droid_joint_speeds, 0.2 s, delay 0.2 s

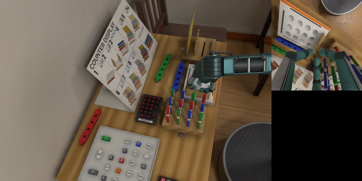R joints -41 13 81 -43 -99 -72, 422 186 106, 16 2 -99, -38 93 -4, 19, tips 0 -21 152, 14 8 151, -14 8 151. Torso joints 802. Base. Camera 178 734 936, 43 -38 -82, -77 -63 -11

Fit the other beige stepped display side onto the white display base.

[0.32, -0.42, 0.86, -0.04, -0.05, -0.59, 0.84, 0.000, 0.000, 0.000, 0.000, 0.000, 0.000, 0.000, 0.000, 0.000, 0.000, 0.000, 0.000, 0.00]
